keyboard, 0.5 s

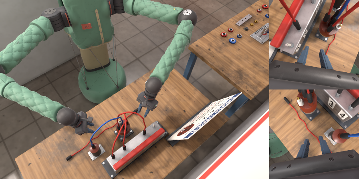R -237 1097 415, 42 91 6, 16 -1 -99, 32. L 47 1093 507, -26 90 -34, -78 1 62, 35. Base. Camera 1242, 0 85 52, 100 0 0

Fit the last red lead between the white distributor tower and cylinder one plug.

R> a78 f36 s63 k11 q18 j30 z3 L> a24 f41 w61 i20 e21 l24 z3
